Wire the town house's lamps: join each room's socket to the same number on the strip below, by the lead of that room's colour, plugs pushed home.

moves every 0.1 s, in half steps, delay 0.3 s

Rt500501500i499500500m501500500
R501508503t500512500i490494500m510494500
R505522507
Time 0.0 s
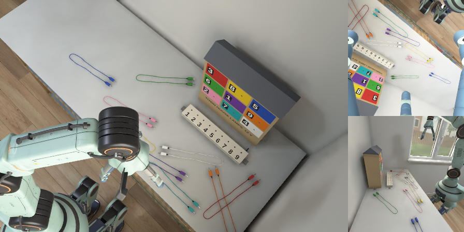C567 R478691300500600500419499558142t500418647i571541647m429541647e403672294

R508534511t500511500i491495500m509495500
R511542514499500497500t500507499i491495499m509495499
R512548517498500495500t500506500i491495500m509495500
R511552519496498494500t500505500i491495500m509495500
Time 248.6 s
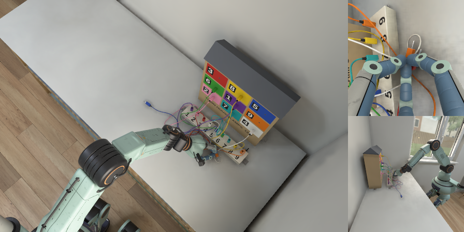C567 R544811342575566497434575502000t500493647i508504647m493504647e454704304

Rt500507497i493497499m506497498
Rt500509496i494498497m508496496
Rt500515493i487494492m515492491
Rt500521488i480490485m522488484
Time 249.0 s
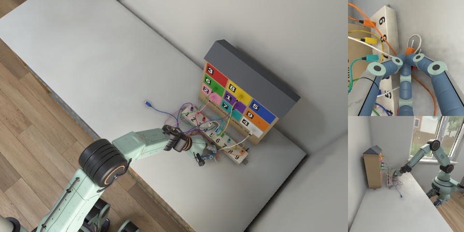C567 R544811342575566497434575502000t500493650i507503648m494503649e455704305

R497504496t500525485i475487481m527485479
R494506490m527485479
R486506484500498500500
R480508477500492500500
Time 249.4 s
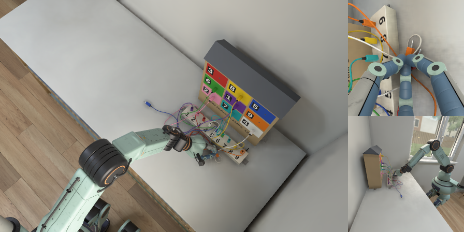C567 R544811342575566497434575502000t500494649i506503648m494502649e455704305

R475508469500484500500
R472508463499480502500
R473506460499476502500
R476500463500476500500
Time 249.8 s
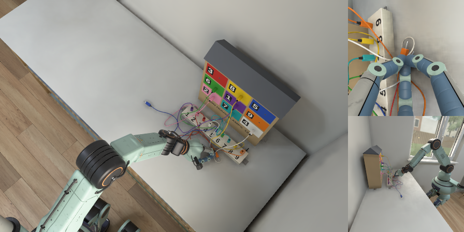C567 R541811339576565501435576499000t500494649i505503647m494501649e454702303

R479500467500476500500t500502498i498499499m502499498
R483500471499480502500
R488502480499488502500t500501498i498499499m502499498
hold
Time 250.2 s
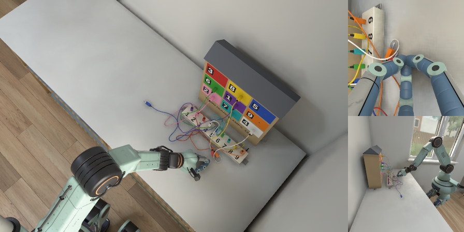C567 R536812331574565514436576488000t500494649i505503648m495503649e452697297

Rt500503497i496498498m504498497
Rt500504497i495497497m505498497
R501500498t500505497i494497497m506497496
Rt500506497i493496496m507496496
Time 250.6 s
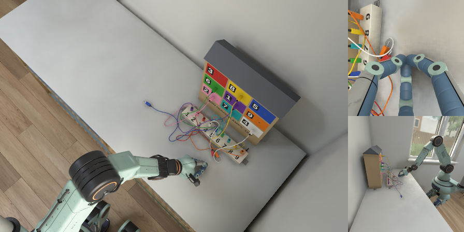C567 R533812327573566519436575483000t500492648i507504648m493504649e452694293

R499488506499504502500
R496468521500514504500
R494460530499520506500
R492468534498520508500
R493472535499520511500
